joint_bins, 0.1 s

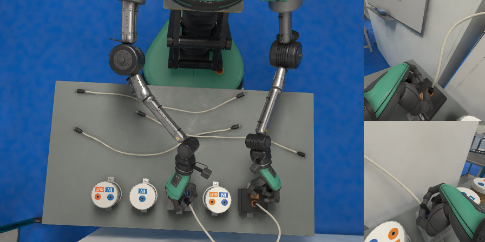R joints 76 8 -80 52 19 -55 121, 747 -21 132, 50 39 -77, 69 -72 8, 2, tips 22 34 106, 21 57 109, 6 45 62, -10 44 56, -22 42 51. L joints 42 16 -27 74 -12 -60 109, 722 222 115, 67 -30 -68, -41 -91 0, 14, tips 18 -26 107, 17 -68 108, 6 -43 74, -10 -40 66, -22 -39 60. Torso joints 282. Base. Camera 676 -68 1474, -15 1 -99, -5 100 2

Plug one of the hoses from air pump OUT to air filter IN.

128 128 128 128 128 128 128 0 128 128 128 128 128 128 128 128 128 128 128 128 128 128 128 127 129 129 131 129 127 127 38 128 128 128 128 128 128 128 128 128 128 128 128 128 128 128 128 128 128 128
